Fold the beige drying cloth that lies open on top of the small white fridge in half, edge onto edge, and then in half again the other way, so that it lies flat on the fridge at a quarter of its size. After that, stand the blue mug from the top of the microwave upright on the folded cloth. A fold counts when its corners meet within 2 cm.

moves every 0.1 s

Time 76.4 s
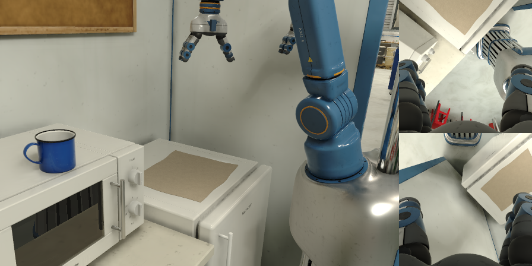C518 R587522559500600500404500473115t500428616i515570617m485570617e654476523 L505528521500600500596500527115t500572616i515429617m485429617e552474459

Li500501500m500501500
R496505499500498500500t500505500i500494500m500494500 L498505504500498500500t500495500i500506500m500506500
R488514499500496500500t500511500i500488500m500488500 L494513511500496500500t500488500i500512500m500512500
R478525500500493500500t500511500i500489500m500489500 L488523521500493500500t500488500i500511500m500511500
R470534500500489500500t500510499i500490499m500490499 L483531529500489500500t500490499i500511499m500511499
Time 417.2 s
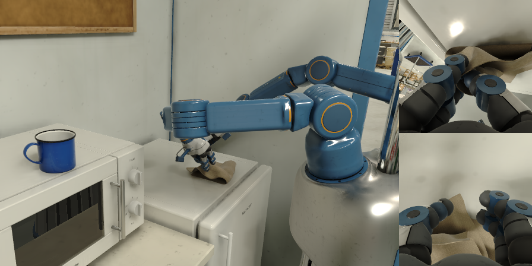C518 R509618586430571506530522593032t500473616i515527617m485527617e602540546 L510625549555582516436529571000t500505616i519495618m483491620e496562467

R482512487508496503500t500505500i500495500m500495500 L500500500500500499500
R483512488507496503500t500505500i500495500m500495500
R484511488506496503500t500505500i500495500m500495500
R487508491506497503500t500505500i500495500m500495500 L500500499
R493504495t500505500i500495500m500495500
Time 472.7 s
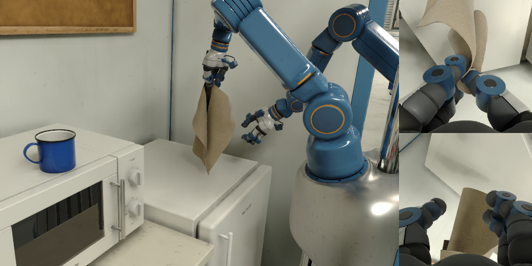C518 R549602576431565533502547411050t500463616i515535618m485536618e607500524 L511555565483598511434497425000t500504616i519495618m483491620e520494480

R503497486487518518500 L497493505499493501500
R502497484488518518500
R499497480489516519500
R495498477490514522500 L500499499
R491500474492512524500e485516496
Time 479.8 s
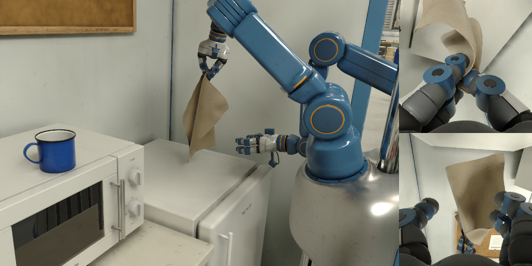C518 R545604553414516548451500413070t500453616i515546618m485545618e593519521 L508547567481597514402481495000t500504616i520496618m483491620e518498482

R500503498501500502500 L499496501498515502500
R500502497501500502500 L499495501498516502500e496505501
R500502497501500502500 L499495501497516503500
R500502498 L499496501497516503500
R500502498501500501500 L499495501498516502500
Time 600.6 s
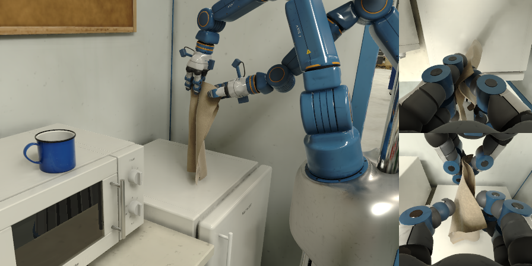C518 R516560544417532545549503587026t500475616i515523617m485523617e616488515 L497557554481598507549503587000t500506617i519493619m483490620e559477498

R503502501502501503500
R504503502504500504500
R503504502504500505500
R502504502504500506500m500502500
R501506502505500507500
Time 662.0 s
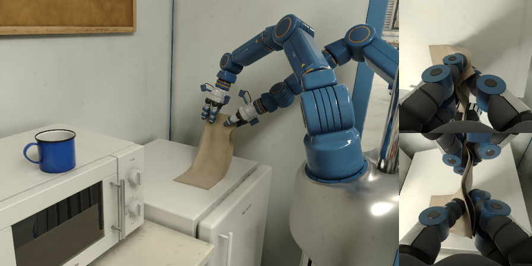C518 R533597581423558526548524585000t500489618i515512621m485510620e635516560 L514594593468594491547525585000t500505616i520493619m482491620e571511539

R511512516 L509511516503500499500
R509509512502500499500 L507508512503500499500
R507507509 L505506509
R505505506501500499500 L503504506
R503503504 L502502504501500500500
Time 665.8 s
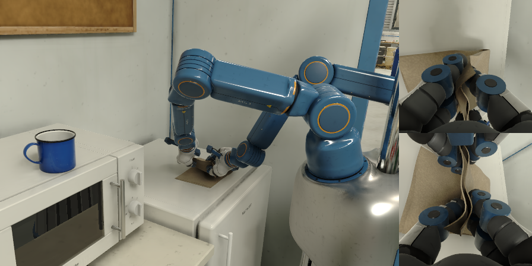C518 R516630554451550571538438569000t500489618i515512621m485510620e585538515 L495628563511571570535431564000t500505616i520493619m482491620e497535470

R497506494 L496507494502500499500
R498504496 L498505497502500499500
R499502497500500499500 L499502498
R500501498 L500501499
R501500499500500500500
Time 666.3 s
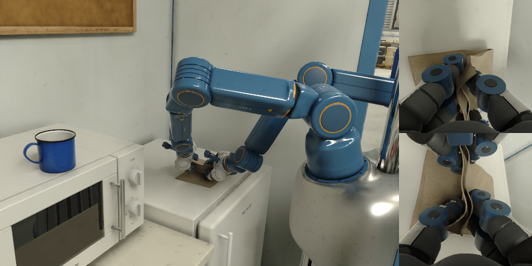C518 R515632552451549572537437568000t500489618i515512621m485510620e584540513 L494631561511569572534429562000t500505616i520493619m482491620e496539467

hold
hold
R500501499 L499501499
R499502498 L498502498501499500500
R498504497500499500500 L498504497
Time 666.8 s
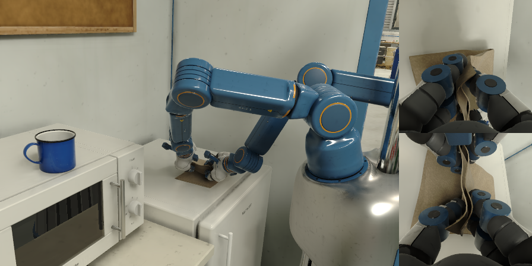C518 R515633551451549572537437568000t500489618i515512621m485510620e584541513 L494631561511568572533429562000t500505616i520493619m482491620e496540466

R498505496 L497505496501499499500
R498506496500499500500 L497506496
R498506496 L497507496501499500500
R499506497499499499500 L498506497
R499504498 L498504498500499500500
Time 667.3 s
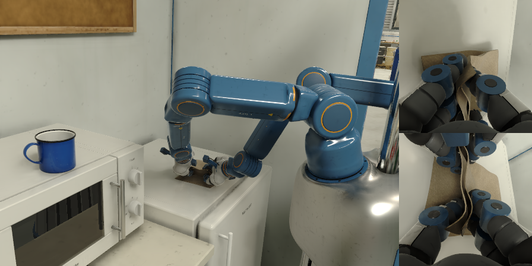C518 R513636549450550571536437569000t500489618i515512621m485510620e583544513 L493635558511567573532428561000t500505616i520493619m482491620e496545463

hold
hold
hold
hold
L501498501t500487490i496511493m503514492
L501497503t500499497i496501498m503503497
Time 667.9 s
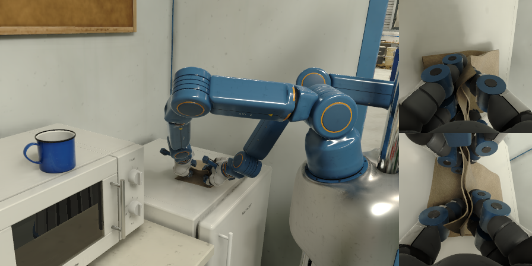C518 R513636549450550571535437569000t500489618i515512621m485510620e583545513 L493635559510567573532428562000t500505616i520493619m482491620e496545464

L501497503t500514500i496488499m503491498
L501497503t500520500i495484499m503490497
L502497503t500521500i495482499m504484498
L502497503t500513499i498487499m502487499
L502497502t500506500i500493500m501492500
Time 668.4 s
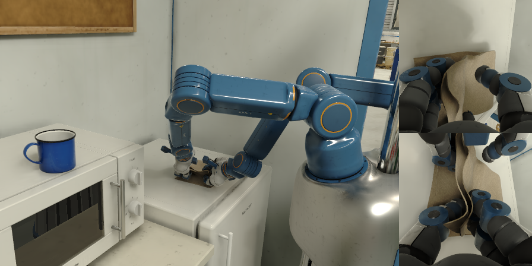C518 R513636549450550571535437569000t500489618i515512621m485510620e583544513 L493633560510567573532428562025t500525615i515478617m485478617e496544465

L501498502t500501500i500498500m500497500
L501498501
hold
hold
L499499501500499500500
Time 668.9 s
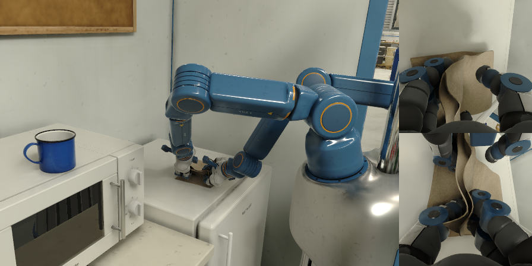C518 R513636549450550571535437569000t500489618i515512621m485510620e583544513 L493633561510567573532428562026t500525616i515476617m485476617e496543465

L492499504500498502500
L484499507500496504500
L480500508500495505500
L479499509500496506500
L479499509500496506500
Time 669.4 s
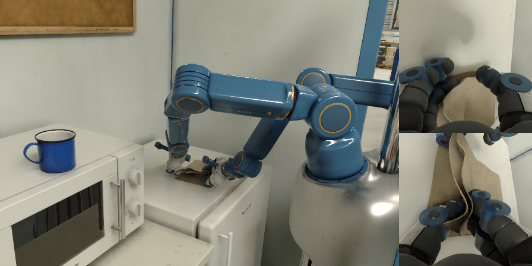C518 R513636549450550571535437569000t500489618i515512621m485510620e583544513 L484632565499568573533431564026t500525616i515476617m485476617e496543468

L480497508499496506500
L483488505495498505500
L487476502491502504500
L492467499487505503500
L494464496485506502500
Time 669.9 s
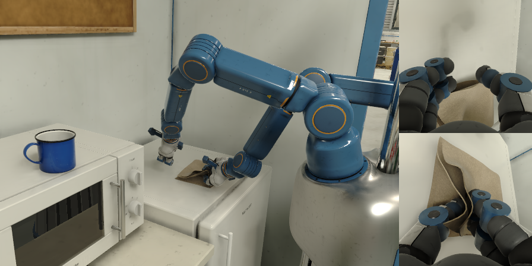C518 R513636549450550571535437569000t500489618i515512621m485510620e583544513 L477624566495577564539442572026t500525616i515476617m485476617e501526482

L494468496488505501500
L496478496491504501500
L498489497
L500496499498501500500
hold
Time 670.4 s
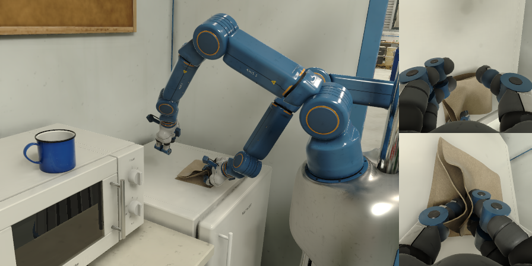C518 R513636549450550571535437569000t500489618i515512621m485510620e583545513 L475613565498585553544453577026t500525616i515477617m485476617e510513492

hold
R501498501i500483491m500485492
R502497502t500511491i500489494m500491495
R502497502t500497497i500502497m500504498
R501497502t500487498i500511497m500513498
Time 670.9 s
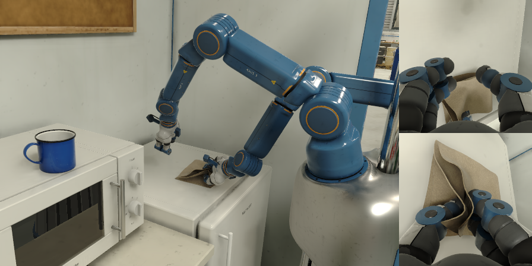C518 R514635550450550571535437570001t500488616i515511620m485510620e583543513 L475614565498585553544453577026t500525616i515477617m485476617e510513492

R501497502t500486499i500514498m500515498
R502498502t500486499i500512497m500515498
R502498502t500493500i500508499m500509499
R501497502t500498500
Ri500502500m500501500
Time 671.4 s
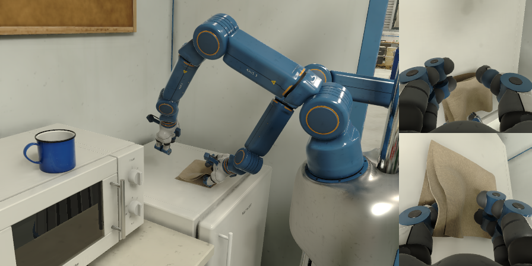C518 R514634551450550571535437570027t500474616i515523617m485524617e584542514 L475614565498585553544453577026t500525616i515477617m485476617e510513492

hold
R501499500
R501499499
R502499492
R503499484
R504499480
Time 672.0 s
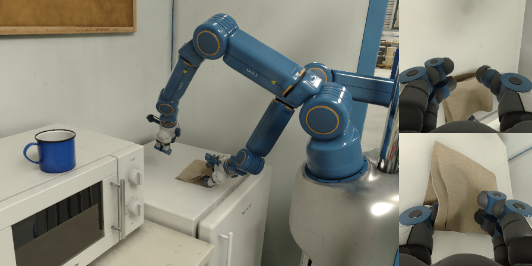C518 R515634548450550571535437570026t500475616i515524617m485523617e583541513 L475614565498585553544453577026t500525616i515477617m485476617e510513492

R505499479
R505500479e497496487
R505499481e497496487
R507496481498501501500
R510492483494502501500
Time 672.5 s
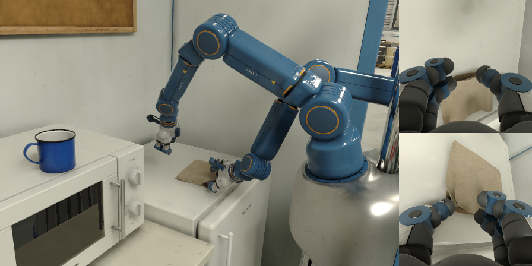C518 R519633537450551570536438570026t500475616i515524617m485523617e583538507 L475614565498585553544453577026t500525616i515477617m485476617e510513492

R513485488489502502500 L500500500
R515480495485503503500
R516477498484504503500
R517477498484504503500
R517478497483504504500
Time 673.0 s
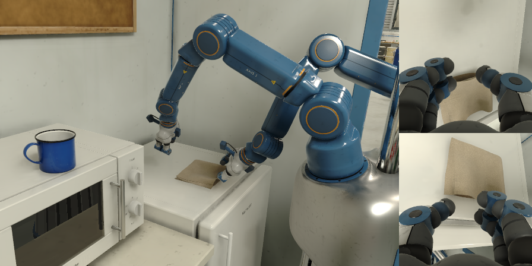C518 R527623534451566558543460581026t500475616i515524617m485523617e590520516 L475614565498585553544453577026t500525616i515477617m485476617e510513492

R515479498484504503500
R512483499488503502500
R509488499491502502500
R505494499495501501500
hold
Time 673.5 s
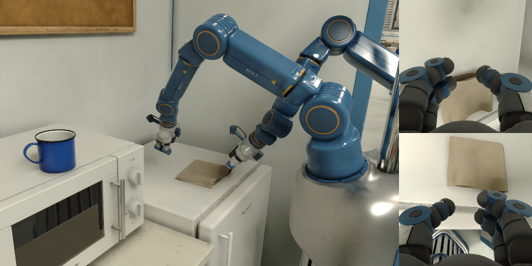C518 R533615533451575545548479585026t500475616i515524617m485523617e600510525 L475614565498585553544453577026t500525616i515477617m485476617e510513492

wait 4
R500500500
hold
hold
R502500500501500501500 L511502497498500499500
R504501499501500503500 L522505495496501498500
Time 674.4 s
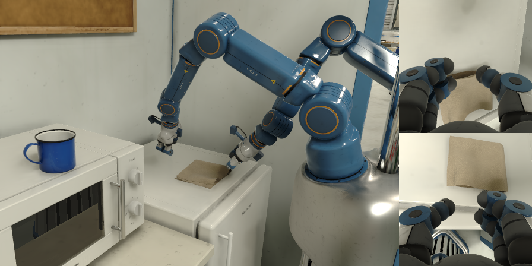C518 R533615533450574546548479585026t500475616i515524617m485523617e600510525 L478615564499586551543454578026t500525616i515477617m485476617e510512493

R508502498502500505500 L533508494495502498500
R509502497502499507500 L541511492494503497500
R509502496502498507500 L545512491493503496500
R509502496503498507500 L546512491493503496500
R507501497502499506500 L545512491493503497500
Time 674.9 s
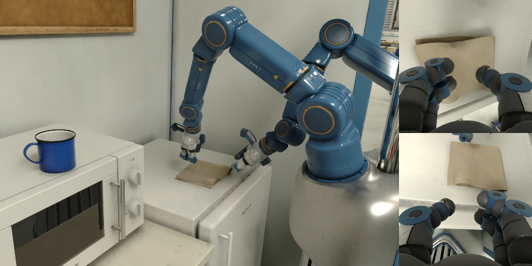C518 R538616532441565547548482586026t500475616i515524617m485523617e600513528 L501621561507591541545460580026t500525616i515477617m485476617e515508498

R505500498501499504500 L544512491493503497500
R503500499501500502500 L540515491493503497500
R501500499 L532519492494502497500
L519521494
L508520495499501499500
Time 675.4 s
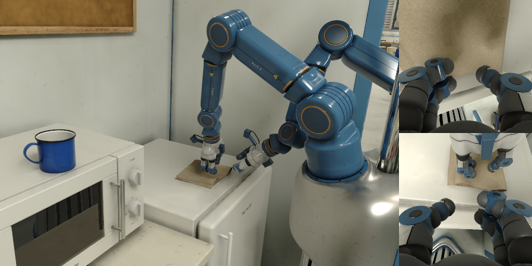C518 R539616532439563548549483586026t500475616i515524617m485523617e600514529 L518630557513594532546466582026t500525616i515477617m485476617e519509506

L501515495499501499500
L498508496
L498505496
L498504496
L497504496
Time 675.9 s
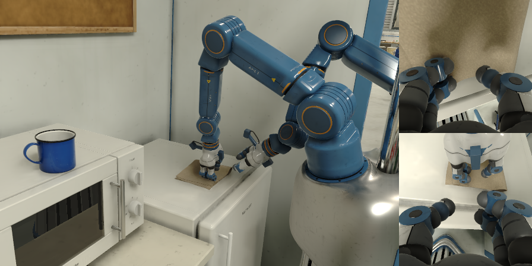C518 R539616531439563548549483586026t500475616i515524617m485523617e600514529 L517635555514594531546466582026t500525616i515477617m485476617e516513506

L497504496
hold
hold
hold
R500501500502498500500t500505500i500496500m500495500 L500492499
R499502501504497500500 L500485499t500496499i500503499m500503499
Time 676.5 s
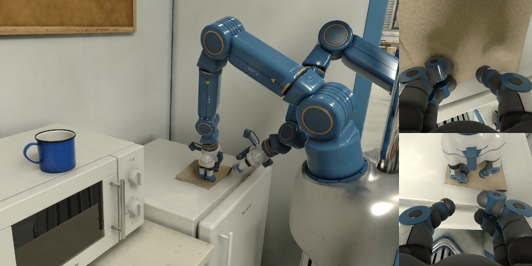C518 R539616532439563548548482586026t500475616i515524617m485523617e600514529 L517635554514594531546466582026t500525616i515477617m485476617e515513505

R499502502506496500500t500505500m500495500 L498483496499500501500t500498500i500502500m500502500
R499503503509494499500t500504500i500496500m500496500 L495486491497500502500t500497499i500502499m500502499
R498505504513491499500t500502499i500499500m500498499 L491493484495500502500t500493497i500506498m500506498e507489499
R497507505516489499500t500506497i500495498m500494497 L488500478493500503500t500499500i501500500m500501500e505494501
R496508505518488499500t500501500i501500500m500499500 L487504476492500504500t500496498i500503499m500504499e507496504
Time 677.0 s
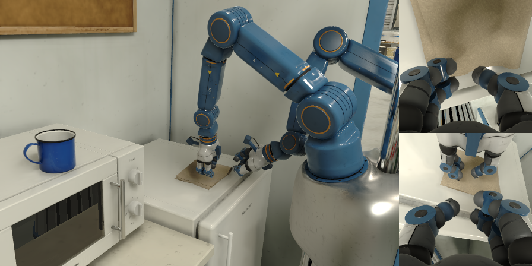C518 R538619533432553550535464586014t500482615i515519617m485517617e596518526 L513629547511596525547473584017t500520614i515481616m485480616e520507504

R497508506519488499500t500504499i500497499m500496499 L488505477493500504500t500503502i500499501m500499501e508497507
R497508506519488498500t500506497i500495498m500495498 L490504481494500503500t500499500i500501500m500501500e506498506
R497508506519487498500t500498501i500500501m500501501 L492502485495500502500t500495498i500504498m500504498
R497509506520487499500i500500501 L495501491t500501500i500499500m500499500
R497508506520487499500 Lt500503501i500498501m500498501
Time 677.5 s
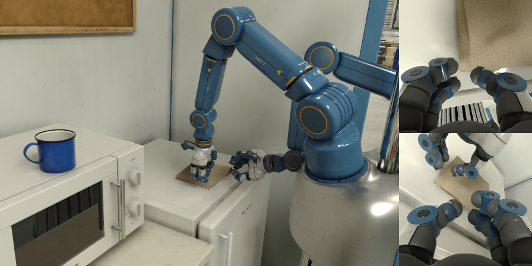C518 R536624537420536549515433573010t500484615i515517617m485515617e589528520 L508631538506599515548484586013t500518614i515482615m485482615e522506506

R497508506519487498500t500498501 L500500500t500504502
R496508506519487498500
R497509506519487499500e490522487
R497508506519488499500
R497507506518488499500
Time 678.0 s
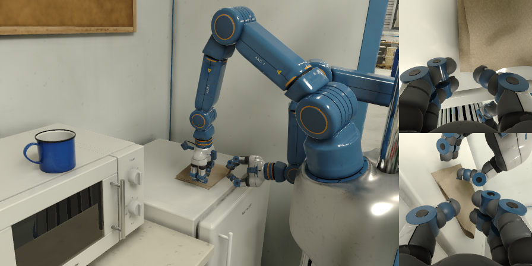C518 R534628540411522539500413549013t500482616i515517617m485517618e584540514 L508631538506599515548484586019t500521615i515479617m485480617e522506506

R497507506517489499500
R498506505514491499500
R499505503511493499500
R499503502507495499500
R499502501504497499500
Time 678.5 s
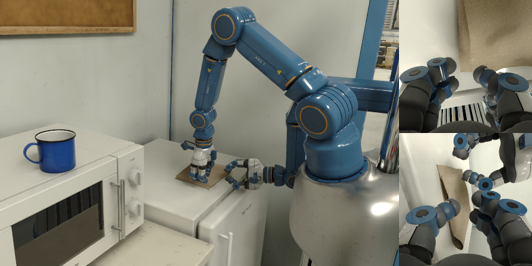C518 R533632542405514528492403523013t500482616i515517617m485517618e582548512 L508631538506599515548484586020t500522616i515479617m485480617e522506506

R499500501502499500500
R500500500
hold
hold
L501506500505498497500t500504500i500497500m500496500
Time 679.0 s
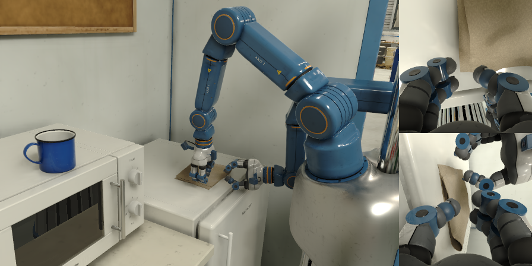C518 R532632543405514527492402521013t500482616i515517617m485517618e582549512 L508631538506599515548484586020t500522616i515479617m485480617e522506506

L501511502510495493500t500505500i500495500m500495500
L499512501512493492500
L499510502512494493500i500497501
L501506503508496496500
L502503504
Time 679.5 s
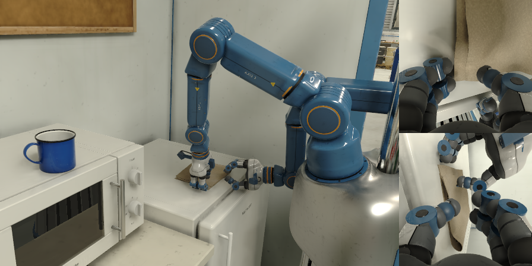C518 R532632543405514527492403521013t500482616i515517617m485517618e582549512 L509637540514593534537463585029t500526616i515475618m485475617e508515490

L503502505501500499500
L503501505
L502500504
L503500504
L503500504
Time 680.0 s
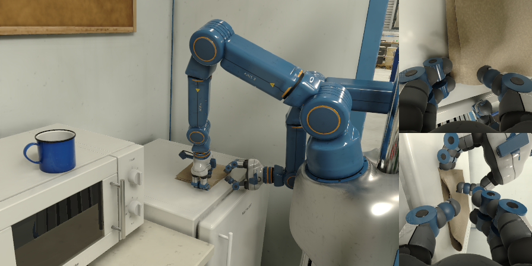C518 R532632543405514527492403521013t500482616i515517617m485517618e582549512 L510637542515593534537463585029t500526616i515474618m485475617e507517491

L503499503
L501499502
hold
hold
hold
hold
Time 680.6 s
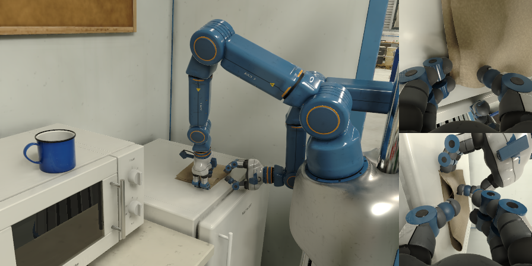C518 R532632543405514527492403521013t500482616i515517617m485517618e582549512 L511637543515593534537463585029t500526616i515474618m485475617e508517492

L501500500498500501500
L501501500496500502500
L501501501495500503500
L500500501495500503500
L500500500495500502500
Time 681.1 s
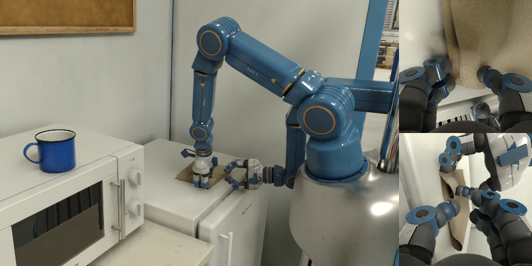C518 R532632543405514527492403521013t500482616i515517617m485517618e582549512 L511638543512596527538471588029t500526616i515474618m485475617e512514500

L500500500496500502500
hold
L500500500499500501500
hold
hold
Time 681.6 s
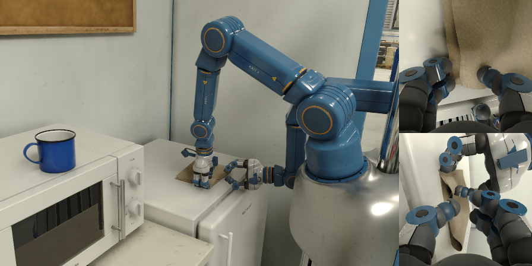C518 R532632543405514527492403521013t500482616i515517617m485517618e582549512 L511638544510597524539474589029t500526616i515474618m485475617e515513504

Lt500493501
Lt500492501
hold
hold
hold
Lt500499499
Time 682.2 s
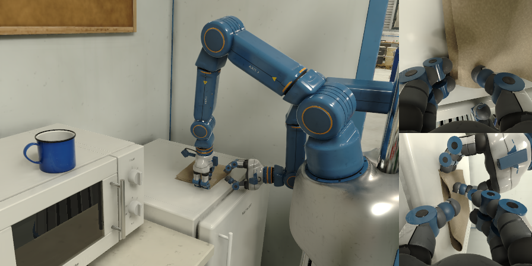C518 R532632543405514527492403521013t500482616i515517617m485517618e582549512 L511638544510597524539474589021t500518616i515474618m485475617e515513504

hold
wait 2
L501500500498500501500
L501501501496500502500
L501501501495500502500
L501501501495500502500
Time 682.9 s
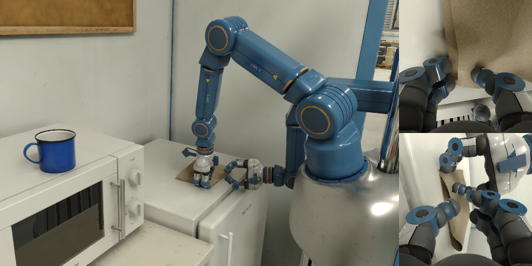C518 R532632543405514527492403521013t500482616i515517617m485517618e582549512 L511638544508598519539479590021t500518616i515474618m485475617e519512509

L500501501495500502500
L500500501495500502500
L501500500497500502500
hold
L500500499
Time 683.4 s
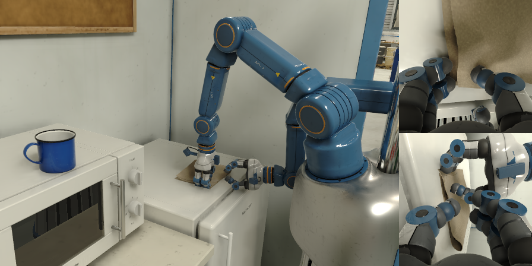C518 R532632543405514527492403521013t500482616i515517617m485517618e582549512 L511638544505599513540486591021t500518616i515475618m485475617e524512516

hold
hold
Lt500494500
hold
hold
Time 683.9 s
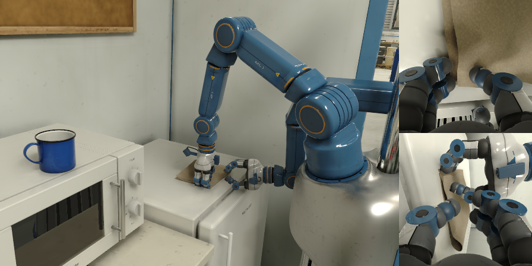C518 R532632543405514527492403521013t500482616i515517617m485517618e582549512 L511638544505599513540486591018t500515616i515475618m485475617e524512516

hold
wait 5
L500499500
hold
L500497499
L499494498
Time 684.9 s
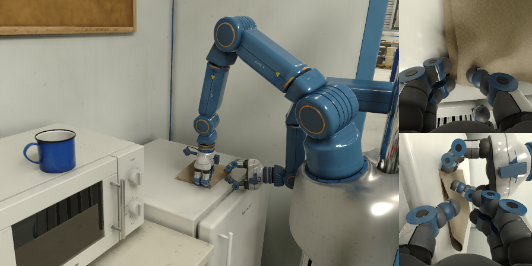C518 R532632543405514527492403521013t500482616i515517617m485517618e582549512 L511638544505599513540486591015t500512616i515475618m485475617e524511515

L498490497
L497487495
L497485494
L497484495
L498487496
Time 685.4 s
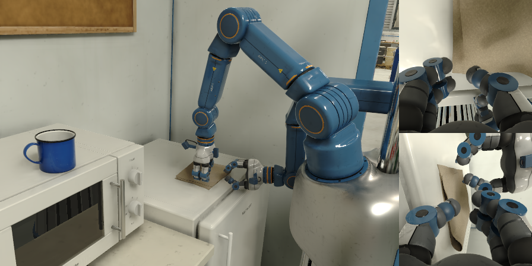C518 R532632543405514527492403521013t500482616i515517617m485517618e582549512 L510630542505599513540486591015t500512616i515475618m485475617e526506512

L498490497
hold
hold
hold
L496491496500499501500t500513500i500501499m500501500
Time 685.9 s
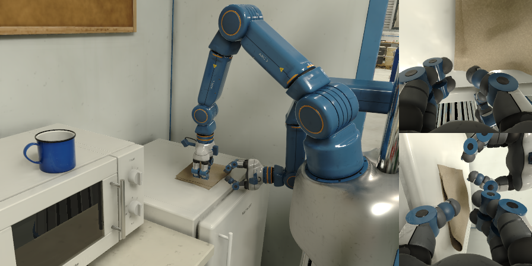C518 R532632543405514527492403521013t500482616i515517617m485517618e582549512 L509628541505599513540486591015t500512616i515475618m485475617e527504511

L492480491500498502500t500517501i500496500m500495501
L489470486500497503500t500519500i500490500m500490501
L486463482500496503500t500522500i500485500m500485500
R500498500501499499500 L483458480499496504500t500521500i500482500m500482500
R500496500 L482456480499496504500t500522500i500480500m500480500
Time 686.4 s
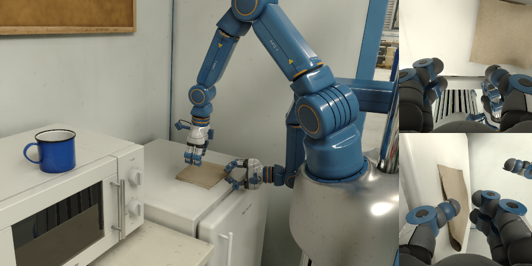C518 R532632543405514526491402520013t500482616i515517617m485517618e582549511 L503612533499599512535489593052t500538617i515463618m485463618e534491502

R501493501501500497500 L482455479500495504500t500522500i500479500m500479500
R502491501502500495500 L481455479500495505500t500521499i500481499m500481499
R501489500503499494500 L482455479499496505500t500519499i500481499m500481499
R500487501503498494500 L482455479499496504500t500515499i500486500m500486500
R501486502503498494500 L482455479499495504500e508487455
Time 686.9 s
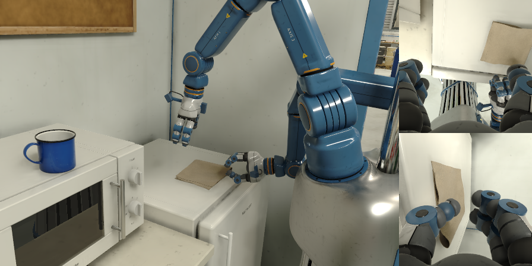C518 R533626544406522525481403515013t500482616i515517617m485517618e583541509 L492584520489599511527492596112t500568616i515434618m485434618e544478483

R501487501503499494500 L481455479499495504500t500504500i500494500m500494500
R500487500503499494500 L481455479499496505500t500502500
R501487501503499494500e502481490 L480456478499496505500
R501487501503499493500e502481488 L478459475499495505500
R501487502503499493500e503481490 L475462473499494506500
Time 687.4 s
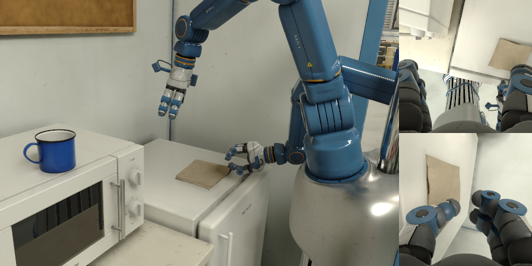C518 R533619544408531525470405508013t500482616i515517617m485517618e584530504 L482561507479597508519495598115t500571616i515429618m485429618e543478453

R501486502502498494500e504481492 L472467470500494506500
R501487502502498494500e505482493 L470473467500494506500
R501488501503499494500 L468481463499494506500
R501490500503499495500 L466488461499494506500
R500492500502499497500 L465495461499494507500
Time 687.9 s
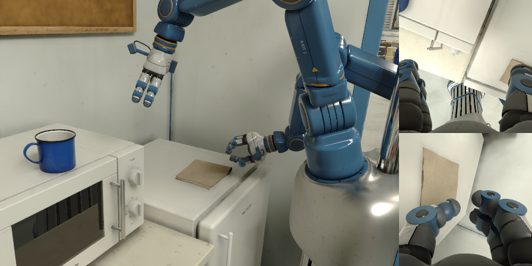C518 R534613545411539524460408503013t500482616i515517617m485517618e586521500 L467550488469595505509498600115t500571616i515430618m485429618e544481442

R500495501501500498500 L465499462499494507500
L465501461499494506500e496502499
L465501461500494506500e493503499
L465502461500494507500e492504499
L466502461499493507500e490507497
